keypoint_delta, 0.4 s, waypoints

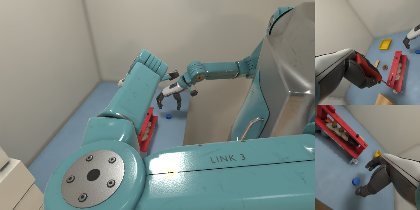R 58 584 698, 0 100 0, -98 0 21, 70, tips 15 4 125, 24 89 125, 7 89 125. L -81 389 469, -2 100 6, 66 6 -75, 36, tips 15 -17 124, 24 -68 126, 8 -68 126. Base. Camera 657, 0 63 77, 100 0 0

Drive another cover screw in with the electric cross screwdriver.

R500500500505500499496500501t500501500i500500500 L499499500496499516516501493t503467491i497519494m497519492 B500500500
